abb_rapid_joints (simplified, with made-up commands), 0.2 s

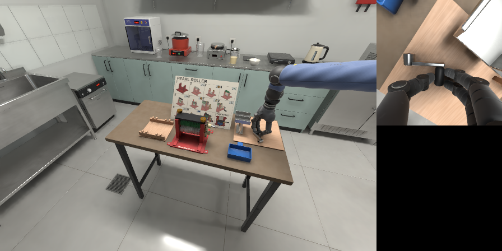R joints 106 44 -122 85 -70 13 111, 854 -416 31, 0 0 -100, 94 33 1, 20, tips 0 -21 177, 15 21 178, -15 21 179. Torso joints 681. Base. Head 2 39. Camera 143 -4 648, 77 3 -63, 4 -100 0
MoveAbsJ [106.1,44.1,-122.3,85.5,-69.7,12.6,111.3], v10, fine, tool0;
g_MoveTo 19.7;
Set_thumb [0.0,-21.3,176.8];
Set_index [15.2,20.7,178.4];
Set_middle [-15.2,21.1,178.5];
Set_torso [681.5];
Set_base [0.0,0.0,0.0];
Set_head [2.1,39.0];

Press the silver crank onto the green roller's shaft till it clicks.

g_MoveTo 4.6;
Set_thumb [0.0,-12.3,172.8];
Set_index [15.2,14.7,175.4];
Set_middle [-15.2,14.1,175.5];
Set_base [0.0,0.1,0.0];
